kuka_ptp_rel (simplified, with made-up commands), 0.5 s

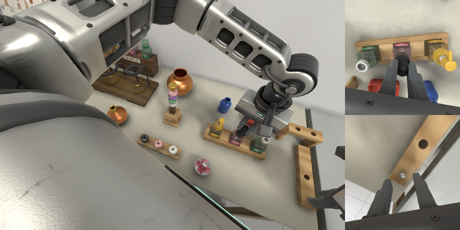R joints 64 66 -86 120 -109 78 -4, 349 -265 60, 0 0 -100, 86 -51 0, 35. L joints 94 10 -108 96 -88 73 -100, 391 -15 112, 0 0 -100, 8 100 0, 17. Torso joints 390. Base. Head 37 57. Camera 96 42 500, 43 33 -84, 60 -80 0

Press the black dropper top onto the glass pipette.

R: PTP_REL {A1 -0.19, A2 -0.27, A3 -0.12, A4 -0.57, A5 -0.07, A6 -0.25, A7 -0.25}
L: PTP_REL {A1 -1.11, A2 -0.65, A3 -1.64, A4 -1.11, A5 -0.81, A6 -1.70, A7 -0.23}
L: GRIP(8.8)
SET_torso({t1 1.7})
